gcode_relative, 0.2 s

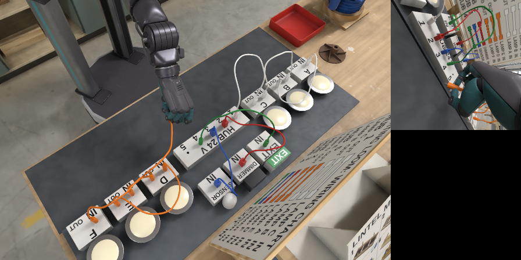R 602 -437 100, -18 -41 -89, 97 -24 -8, 0, tips 18 36 104, 20 58 103, 7 32 70, -7 29 65, -17 29 62. Base. Camera 847 -764 769, -22 43 -87, 88 48 1

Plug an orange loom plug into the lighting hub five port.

G91 G1 X16.1 Y-11.0 Z4.9 A-8.0 B1.6 C-1.4 S0.3
